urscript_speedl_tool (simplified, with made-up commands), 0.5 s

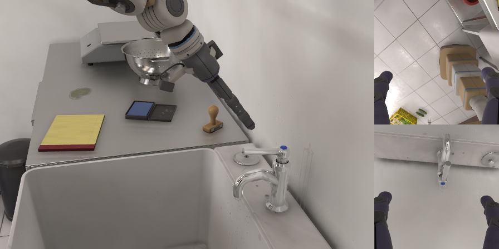R 88 342 752, 55 82 15, -27 1 96, 126, tips 0 -75 146, 0 74 147. L -739 301 1084, 0 100 0, 93 0 -38, 126, tips 0 75 146, 0 -74 147. Camera 1572, 0 45 89, 100 0 0

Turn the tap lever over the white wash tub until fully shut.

right: speedl(in_tool([0.000, 0.000, -0.003, 0.00, 0.00, 0.00]), a=5)
right: rq_move(0)
right: set_thumb([0.000, 0.000, 0.000])
right: set_index([0.000, 0.000, 0.000])
left: speedl(in_tool([0.000, 0.000, 0.000, 0.00, 0.00, 0.00]), a=5)
left: rq_move(0)
left: set_thumb([0.000, 0.000, 0.000])
left: set_index([0.000, 0.000, 0.000])
